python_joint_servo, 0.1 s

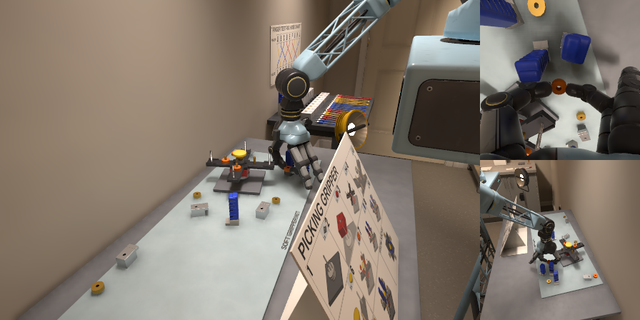R joints 81 78 48 119 -101 47 -118, 459 -312 54, 1 0 -100, -91 40 -1, 20, tips 0 -25 158, 30 109 170, 0 19 159, -30 110 169. Torso joints 693. Camera 173 515 505, 44 -79 -43, -88 -47 -4
arm.servo_j([1.418, 1.362, 0.835, 2.084, -1.770, 0.827, -2.061])
arm.gripper.move(0.020)
arm.move_thumb(0.000, -0.025, 0.158)
arm.move_index(0.030, 0.109, 0.170)
arm.move_middle(0.000, 0.019, 0.159)
arm.move_ring(-0.030, 0.110, 0.169)
torso.move(0.693)

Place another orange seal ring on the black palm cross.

arm.servo_j([1.435, 1.296, 0.882, 2.124, -1.699, 0.842, -2.077])
arm.gripper.move(0.005)
arm.move_thumb(0.000, -0.022, 0.157)
arm.move_index(0.030, 0.111, 0.168)
arm.move_middle(0.000, 0.014, 0.158)
arm.move_ring(-0.030, 0.104, 0.172)
torso.move(0.694)
